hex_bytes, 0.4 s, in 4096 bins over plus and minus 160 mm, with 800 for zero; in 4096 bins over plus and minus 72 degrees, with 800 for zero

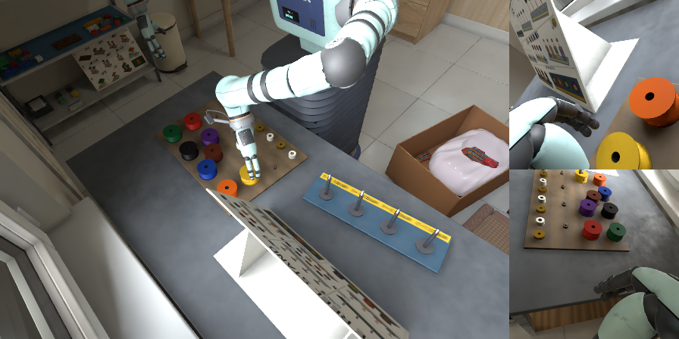R -364 599 1020, 30 89 33, 2 34 -94, 81, tips 13 -10 103, 18 89 104, 3 90 105. L -65 696 540, 0 100 0, -39 0 92, 66, tips 13 0 105, 20 -78 106, 6 -79 105. Base. Camera 1500, -6 80 60, 100 7 0

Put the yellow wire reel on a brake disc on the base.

80080080080080080000080080080080080080080080080080C7EF91F8008008002EE800800800800800800800800800800800800
